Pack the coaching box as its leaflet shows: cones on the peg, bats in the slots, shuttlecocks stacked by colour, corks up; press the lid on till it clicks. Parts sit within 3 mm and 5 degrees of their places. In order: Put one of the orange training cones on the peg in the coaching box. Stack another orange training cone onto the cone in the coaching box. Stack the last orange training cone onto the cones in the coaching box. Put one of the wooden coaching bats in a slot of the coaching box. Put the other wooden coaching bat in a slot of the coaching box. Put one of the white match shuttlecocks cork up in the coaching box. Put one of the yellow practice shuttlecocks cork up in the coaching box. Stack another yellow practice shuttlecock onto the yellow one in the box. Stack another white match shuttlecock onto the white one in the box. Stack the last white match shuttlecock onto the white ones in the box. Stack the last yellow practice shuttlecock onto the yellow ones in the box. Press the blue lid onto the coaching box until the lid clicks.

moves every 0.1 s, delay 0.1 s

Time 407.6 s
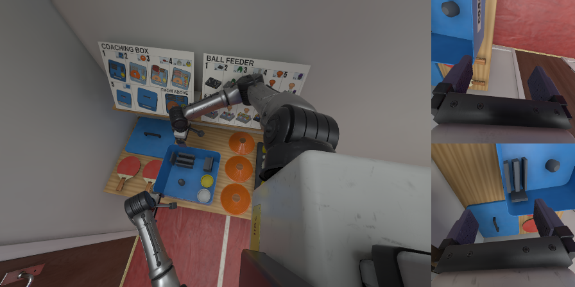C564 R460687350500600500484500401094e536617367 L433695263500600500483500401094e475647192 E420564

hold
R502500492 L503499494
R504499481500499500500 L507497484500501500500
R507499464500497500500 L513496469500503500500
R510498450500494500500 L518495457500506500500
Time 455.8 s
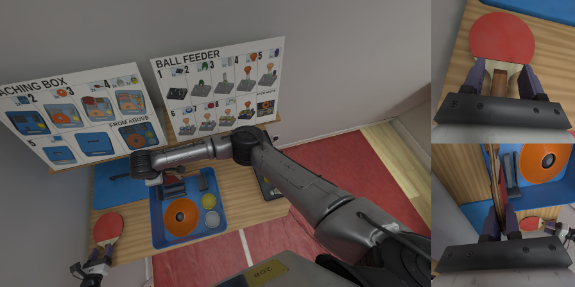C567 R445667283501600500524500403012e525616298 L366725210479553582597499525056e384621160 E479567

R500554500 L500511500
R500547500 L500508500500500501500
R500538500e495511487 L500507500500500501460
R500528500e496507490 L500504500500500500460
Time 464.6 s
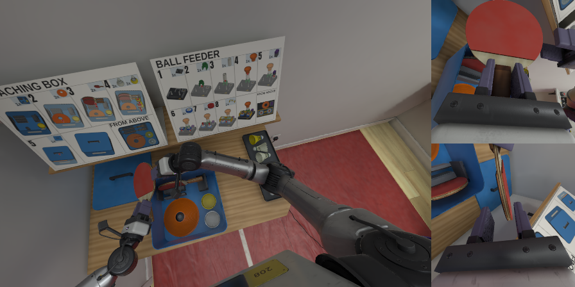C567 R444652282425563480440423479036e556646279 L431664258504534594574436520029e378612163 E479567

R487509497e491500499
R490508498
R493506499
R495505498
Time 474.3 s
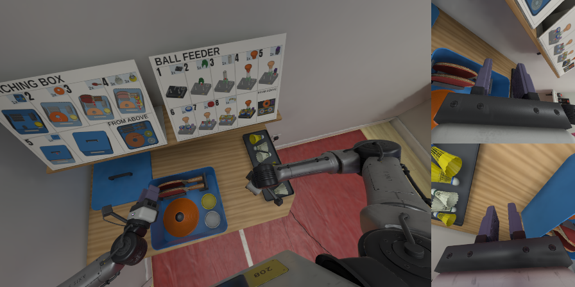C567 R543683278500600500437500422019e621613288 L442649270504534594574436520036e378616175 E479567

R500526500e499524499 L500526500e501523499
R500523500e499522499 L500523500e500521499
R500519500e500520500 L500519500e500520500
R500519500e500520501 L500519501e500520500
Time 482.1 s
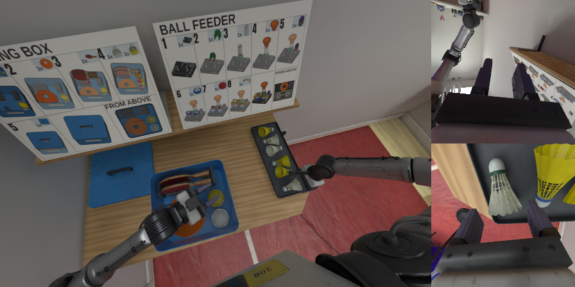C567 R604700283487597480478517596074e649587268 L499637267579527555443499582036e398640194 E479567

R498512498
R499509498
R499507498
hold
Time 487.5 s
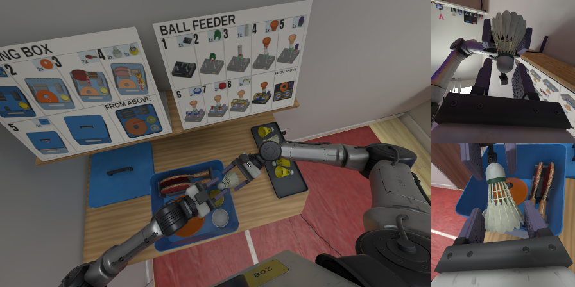C567 R513652277426542448443500582064e626614284 L506639272579526555443499582036e405645199 E479567

L505501504
L503501502
hold
hold
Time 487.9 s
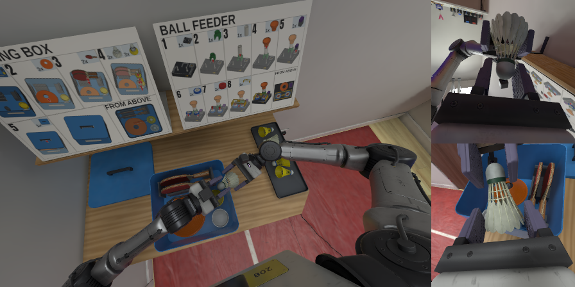C567 R513652277426542448443500582064e626614284 L508640273579526555443499582036e407646200 E479567

L500500500500500500486
hold
hold
hold
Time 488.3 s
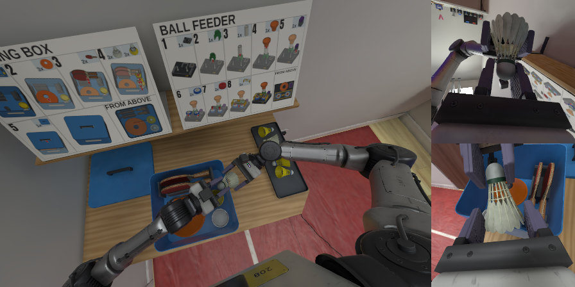C567 R514652277426542448443500582065e626614284 L508640273579526555443499582026e408646200 E479567

hold
hold
R500500500500500500513 L500500500500500500496
hold
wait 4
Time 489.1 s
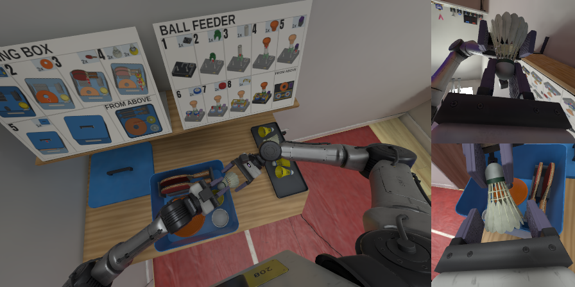C567 R514652277426542448442500582077e626614284 L508640273579526555443499582025e408646200 E479567

R505497504
R514492510
R525488517501500500497
R533484522502499500500
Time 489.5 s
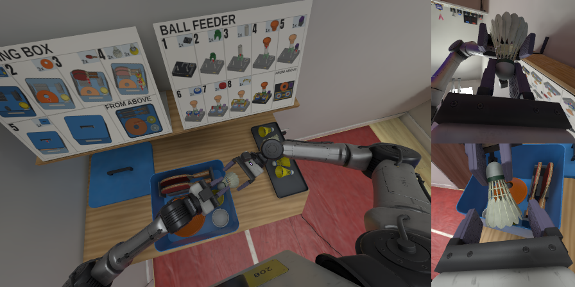C567 R516650279426542448443500582077e628611284 L508640273579526555443499582025e408646200 E479567

R537488523510496500500 L501501496500501502500
R537498520522491500497 L501503490500502505500
R534508514530485499500 L501505485500505512500
R529516508534481498500 L502507482500510519500
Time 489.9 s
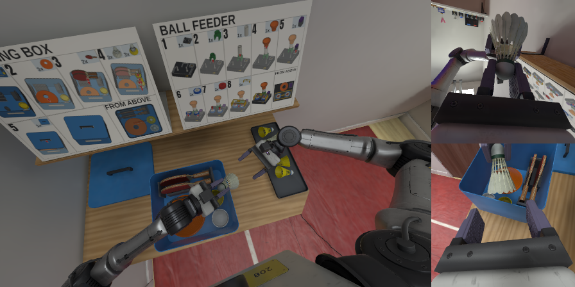C567 R531646288429550451437486577072e637600280 L508640271579528554444497583025e407646200 E479567

R524521506535479497500 L501507483500514524500
R522524504534477496500 L501508482500516525500
R521525502532475494500 L501507481499518525500
R521525501530473493500 L501507481498520524500
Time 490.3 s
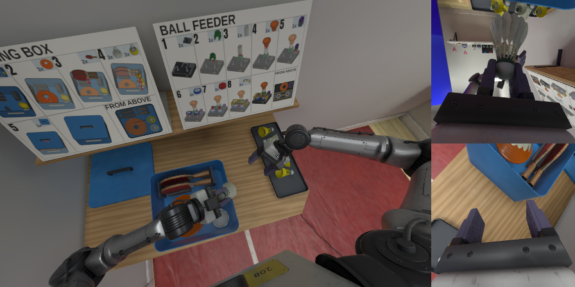C567 R543654291445575464418458539072e640595279 L509644263575553540464482591025e403641211 E479567

R521524503528471491500 L500507482497522523500
R522524503526470490500 L500507482496524521500
R522523503524469489500 L500506481495525519500
R522523502522468487500 L500505480494526517500
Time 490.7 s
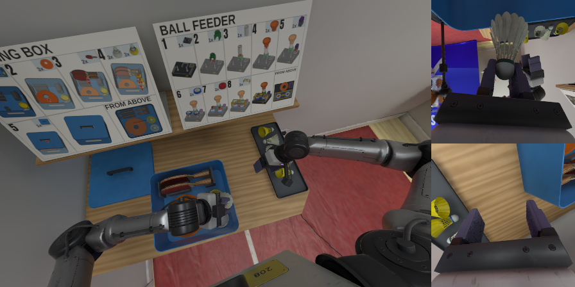C567 R552665292467592481409463483072e641595278 L509647255561577516501479598025e404632230 E479567

R522523502520467485500e494507504 L500505480493526515500
R522523503518467483500 L499505481492525513500
R522522503516467482500 L500504482493520509500
R522522502514467480500 L501503484495513505500
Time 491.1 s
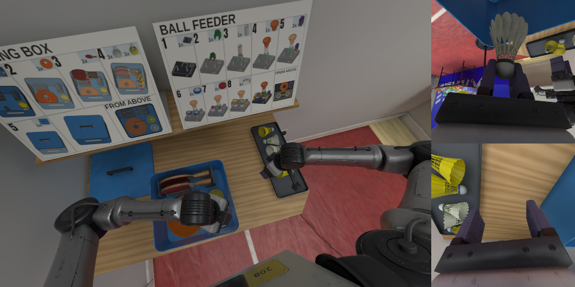C567 R561675293492600500426494433072e639598279 L509649247543589488541493591025e410624245 E479567

R522522502511467478500 L501502488497507502500
R521522502509467477500 L500502494
R522523502507470477500
R525525502505474477500 L500500500
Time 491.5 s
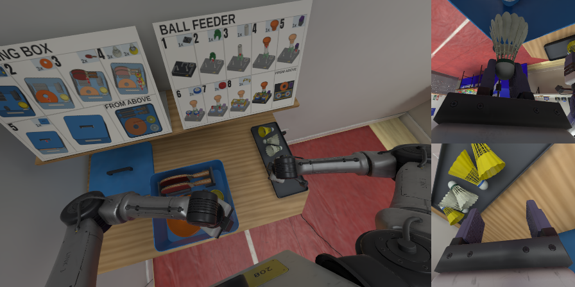C567 R571684295518596521470525408072e636604280 L509650242537591478552499585025e412623248 E479567

R524524501502480482500
R519520501501489490500
R513514500501496496500
R506507500500499498500
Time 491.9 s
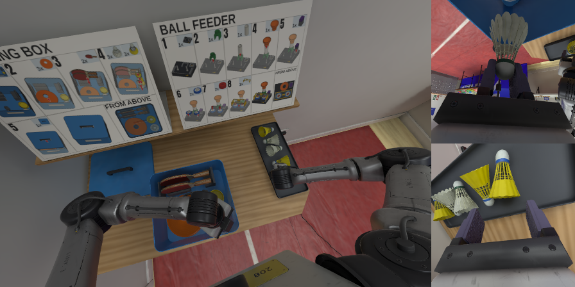C567 R580694295534588533506533406072e633609279 L509650242537590478552499585025e412623248 E479567

hold
hold
hold
R506506503 L501512499500500501500
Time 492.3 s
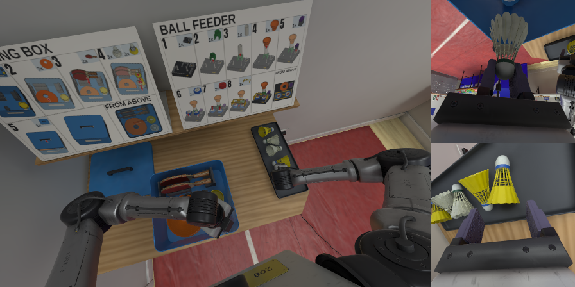C567 R582696295535587533508533406072e633609279 L509650242537590478552499585025e412623248 E479567

R511513506 L502526499
R512516507e499500501 L502540500
R508516506e498501502 L500550501
R504513505 L499555500
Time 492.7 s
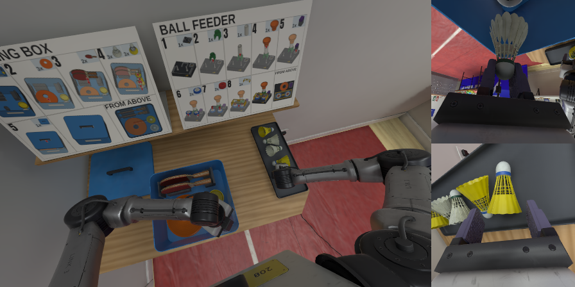C567 R585700297535587533508533406072e633609279 L510660242536591478552500585025e412627244 E479567

R504510503 L499555500
R504508502 L500548500500500500500
R502506502500499501497 L500539500
R501503502 L500530500
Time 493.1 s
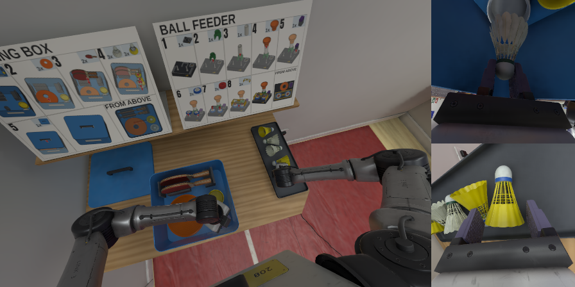C567 R587705299535587533508533406072e632611279 L510683242536591478552500585025e413634237 E479567

R501501501500500500500 L500523500
L500516501
L500512500
R499499500500500500497 L500509500
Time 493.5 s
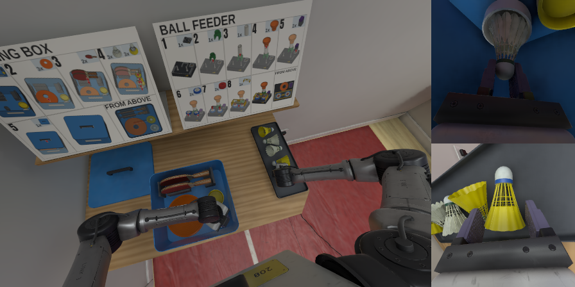C567 R588706300535588533508533406069e632611279 L510694242536591478552500585025e415637234 E479567

L500507500500500500511
R500500500500500500497
hold
L500501500
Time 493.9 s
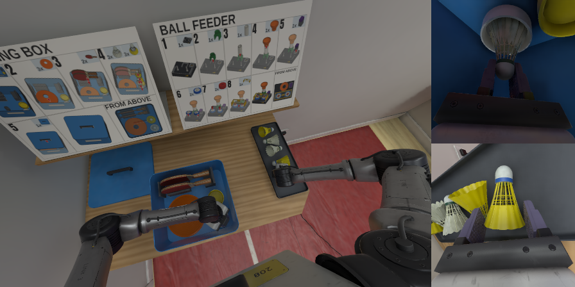C567 R588706300534588533508533406063e632611279 L510697242536591478552500585025e415638233 E479567

hold
hold
hold
hold
R500488498 L500488500
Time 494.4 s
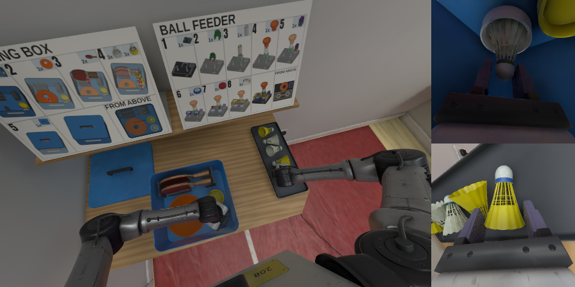C567 R588706300534588534508533406063e632611279 L510697242536591478552500585036e416638233 E479567

R500475495 L500474500
R498462494500503503500 L500462500
R494456492499507507500 L500456500
R486459491497515514500 L498458503501498499500
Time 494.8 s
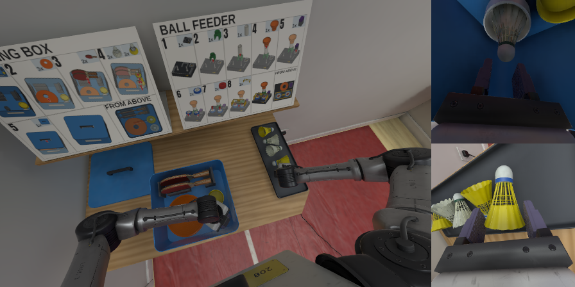C567 R587696298533588533506533406063e636605278 L510687242536591478552500585036e414635236 E479567

R478466490494523520500 L495464506502495498500
R472475490492528523500 L491470510504487495500
R470482491490531523500 L490474513506479490500
R469487491487532522500 L490477514508475486500
